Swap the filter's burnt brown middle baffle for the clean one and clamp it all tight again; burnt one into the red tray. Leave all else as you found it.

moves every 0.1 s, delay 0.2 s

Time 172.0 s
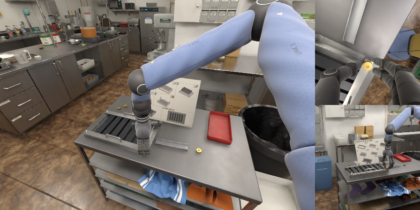C535 R483642367499600500487500401030t500472676i515525678m485525678e580508375 E491535

R499499499500549499500
R499499499500548499500e501504501
R499499499500547500500e500499499
R499498498501548500500
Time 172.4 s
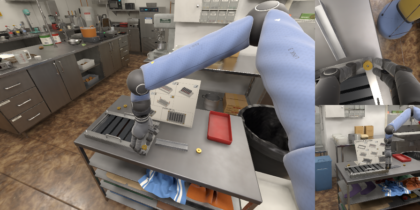C535 R483642367500600500433500426030t500472676i515525678m485525678e581511376 E491535

R499499498500548499500e503510503
R500500499500549499500e504511503
R499499500500549500500
R499499499500549500500e504510502
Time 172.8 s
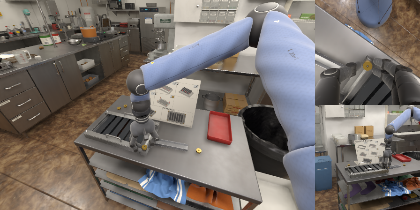C535 R483642367500600500400500495030t500472676i515525678m485525678e581513377 E491535

R499499499500548499500
R499499498500549499500e502508502
R499499498500549499500
R500498499500544500500
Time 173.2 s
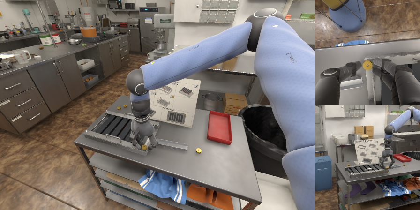C535 R483642367500600500416500554030t500472676i515525678m485525678e582515378 E491535

R499499499500526500500
hold
hold
hold
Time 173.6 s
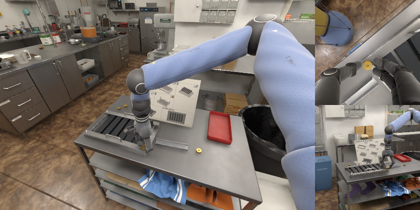C535 R483642367500600500452500588030t500472676i515525678m485525678e583519378 E491535

Rt500504500i500496500m500496500
R500499499501499500500
Rt500504500m500496500
R499499499500499500500t500504500i500496500m500496500
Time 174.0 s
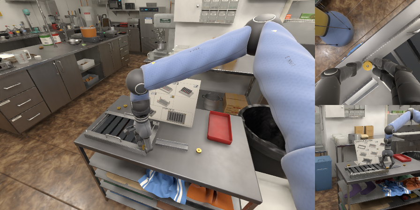C535 R483642367500600500451500587025t500475676i515523678m485523678e583519378 E491535

R499499499500498500500t500504500i500496500m500496500
R499499499500497500500t500499500i500496500m500496500
R499498499500495500500i500496500m500496500
R499499499500491500500i500496500m500496500e499497499
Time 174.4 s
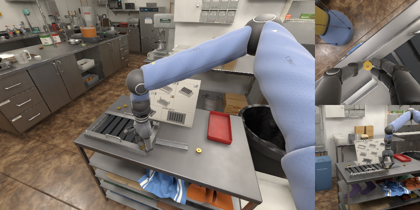C535 R483642367500600500449500586019t500477677i515519678m485518678e583519378 E491535

R499499499500479500500i500496500m500496500
R499499498500466500500i500501500m500495500
R499499498500456500500t500502499i500499499m500499499e500495499
R499498498500452501500t500507498i500495498m500497498
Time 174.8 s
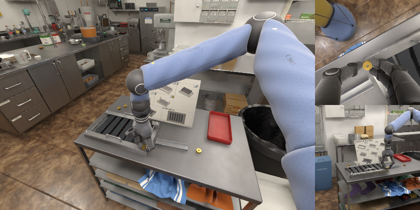C535 R483642367500600500426500567017t500476677i515516678m485514678e582517378 E491535

R499498498500451501500t500511496i500491497m500494497e500491497
R499499498500450500500t500511496m500492497
R499498498500450500500
R499498498500451501500m500492497e500492497
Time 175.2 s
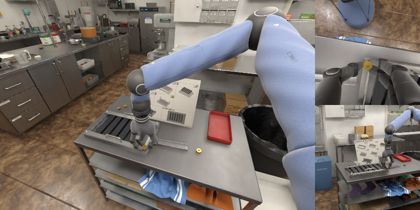C535 R483642367500600500401500513014t500478676i515515677m485514677e582514377 E491535

R499498498500450501500
R499498498500451500500
R499498498500450500500e498493498
R499498498500451501500
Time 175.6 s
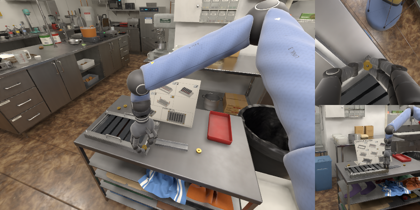C535 R483642367499600500417500444014t500478676i515515677m485514677e581510376 E491535

R499498498500450501500e498489496
R500498498500450500500
R499498498500450500500
R499498498500450501500e498493497
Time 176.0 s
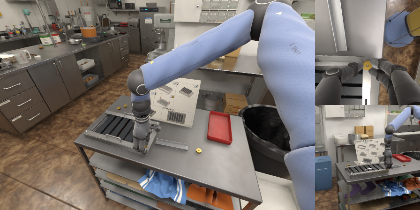C535 R483642367500600500483500401014t500478676i515515677m485514677e578505374 E491535

R500498498500450501500
R500498498500450501500
R499498499500451500500e495491497
R499498499500451500500
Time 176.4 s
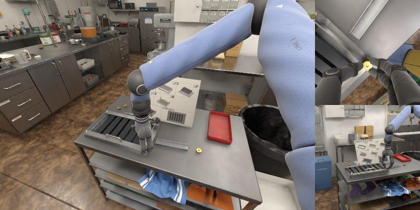C535 R483642367500600499553500415014t500477676i515514677m485513677e577501373 E491535

R499498499500451500500e495490497
R500498499500451501500
R500498499500451501500e496489496
R500498499500450501500
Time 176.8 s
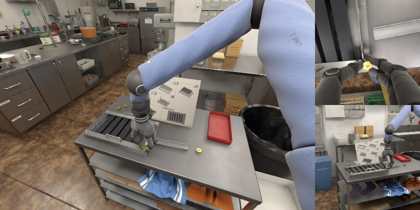C535 R483642367500600499595500470014t500478676i515515677m485513677e574497372 E491535

R499498499500450500500
R499498499500451500500e494491496
R499498499500451501500
R499498499500451501500e495489495
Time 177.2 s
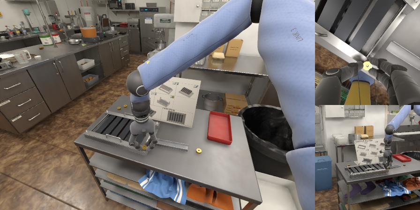C535 R483642367501600499591499541014t500478676i515515677m485513677e571492370 E491535

R500498499500450501500
R499498499500450500500
R499498499500451500500e493490495
R499498499500451500500
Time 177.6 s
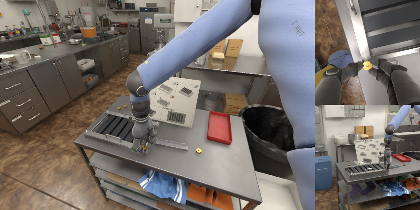C535 R483642367501600500542500591014t500478676i515515677m485514677e568488368 E491535

R500498499500456501500
R500498499500474501500
R500498499500491500500
Rt500509497m500494498
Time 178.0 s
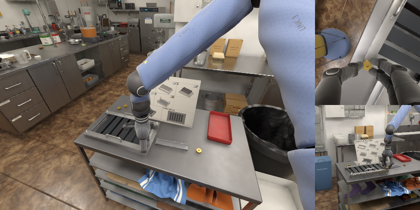C535 R483642367500600500488500599014t500478676i515515677m485514677e566485366 E491535

hold
R499498498500501500500t500506498i500495498m500496498
R499498498500503500500t500502500i500499500m500499500e499500500
R499498499500511500500t500499500i500501500m500501500e500501500
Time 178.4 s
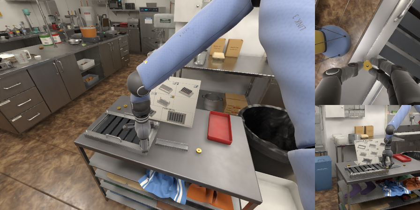C535 R483642367500600500485500599014t500478676i515515677m485514677e566484366 E491535

R499498499500528499500t500497500i500502500m500502500
R499499499500544499500t500496500i500504500m500503500
R500499499500550500500t500495500i500507500m500506500e510514507
R500500499500552500500t500497500i500509500m500509500
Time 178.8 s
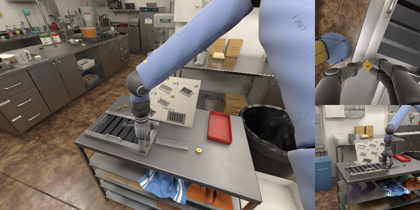C535 R483642367501600500522500598020t500475676i515517678m485517678e567486367 E491535

R499499499500551499500t500500501m500508500
R499499499500551499500t500501500i500504500m500505500e508513506
R499499499501551499500i500501500
R499500498500551499500e508512505
